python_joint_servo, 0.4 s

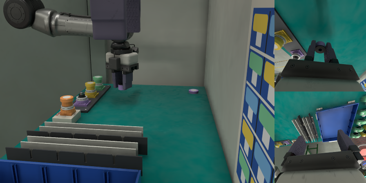R joints 28 46 -50 121 51 -98 57, 385 -229 280, 0 0 -100, 0 -100 0, 94. L joints -17 6 -1 103 6 -85 67, 280 262 66, 1 0 -100, 90 -43 1, 28. Torso joints 604. Base. Camera 467 -595 302, -15 95 -29, 99 16 -1
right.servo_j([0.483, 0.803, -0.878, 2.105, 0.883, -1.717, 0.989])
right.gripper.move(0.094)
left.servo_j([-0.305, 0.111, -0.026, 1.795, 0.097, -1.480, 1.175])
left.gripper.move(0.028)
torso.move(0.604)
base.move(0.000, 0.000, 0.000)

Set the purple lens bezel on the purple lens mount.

right.servo_j([0.482, 0.803, -0.879, 2.105, 0.881, -1.716, 0.989])
left.servo_j([-0.543, -0.007, -0.025, 1.976, -0.022, -1.436, 1.361])
left.gripper.move(0.020)
